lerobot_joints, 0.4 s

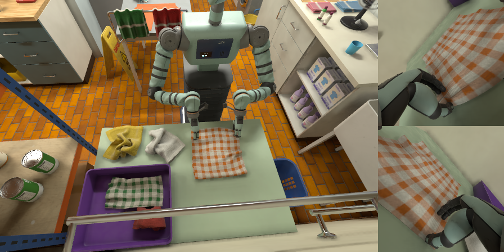R joints 32 27 -33 117 48 -114 85, 473 -123 853, 1 0 -100, 100 1 1, 42, tips 13 12 105, 18 67 105, 3 67 105. L joints 36 27 -38 115 49 -114 90, 475 102 852, 1 0 -100, -100 1 -1, 27, tips 14 -22 103, 18 -59 104, 4 -65 105. Torso joints 241. Base. Camera 920 -202 1716, -50 5 -86, 7 100 1
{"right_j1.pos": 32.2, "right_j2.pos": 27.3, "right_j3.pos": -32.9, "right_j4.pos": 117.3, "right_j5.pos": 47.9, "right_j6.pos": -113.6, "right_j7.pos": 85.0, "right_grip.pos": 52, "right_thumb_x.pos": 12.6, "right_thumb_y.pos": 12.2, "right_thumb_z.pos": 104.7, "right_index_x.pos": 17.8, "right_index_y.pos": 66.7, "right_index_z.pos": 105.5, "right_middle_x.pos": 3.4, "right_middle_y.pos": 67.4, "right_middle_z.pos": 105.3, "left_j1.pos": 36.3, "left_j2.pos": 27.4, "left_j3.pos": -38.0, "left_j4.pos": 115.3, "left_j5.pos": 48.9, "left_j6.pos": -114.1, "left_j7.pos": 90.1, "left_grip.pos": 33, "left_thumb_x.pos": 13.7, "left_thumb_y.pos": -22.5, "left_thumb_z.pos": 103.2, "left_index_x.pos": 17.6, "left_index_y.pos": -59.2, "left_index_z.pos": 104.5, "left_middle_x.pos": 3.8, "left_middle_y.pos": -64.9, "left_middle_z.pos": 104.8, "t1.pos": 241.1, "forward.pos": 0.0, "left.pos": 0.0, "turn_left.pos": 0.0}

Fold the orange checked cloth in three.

{"right_j1.pos": 32.4, "right_j2.pos": 27.5, "right_j3.pos": -33.3, "right_j4.pos": 116.9, "right_j5.pos": 46.9, "right_j6.pos": -112.6, "right_j7.pos": 84.6, "right_grip.pos": 6, "right_thumb_x.pos": 13.7, "right_thumb_y.pos": 28.4, "right_thumb_z.pos": 101.4, "right_index_x.pos": 17.8, "right_index_y.pos": 54.2, "right_index_z.pos": 103.6, "right_middle_x.pos": 3.4, "right_middle_y.pos": 57.6, "right_middle_z.pos": 103.9, "left_j1.pos": 36.5, "left_j2.pos": 27.4, "left_j3.pos": -38.3, "left_j4.pos": 114.8, "left_j5.pos": 48.0, "left_j6.pos": -113.3, "left_j7.pos": 89.8, "left_grip.pos": 12, "left_thumb_x.pos": 13.5, "left_thumb_y.pos": -29.0, "left_thumb_z.pos": 102.4, "left_index_x.pos": 17.6, "left_index_y.pos": -53.9, "left_index_z.pos": 104.1, "left_middle_x.pos": 3.8, "left_middle_y.pos": -57.3, "left_middle_z.pos": 104.3, "t1.pos": 241.0, "forward.pos": -0.1, "left.pos": 0.0, "turn_left.pos": 0.0}
